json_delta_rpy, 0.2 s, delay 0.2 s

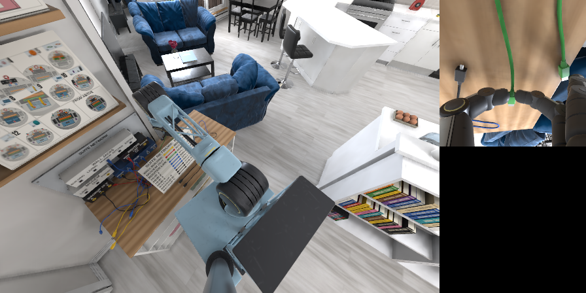R 857 -71 852, 17 -35 -92, 97 20 10, 8, tips 0 -17 157, 30 107 171, 0 13 160, -30 93 177. Base. Camera -7 157 1898, 41 -35 -84, -65 -76 0

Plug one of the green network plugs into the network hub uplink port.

{"arm": {"grip": 0.00}}
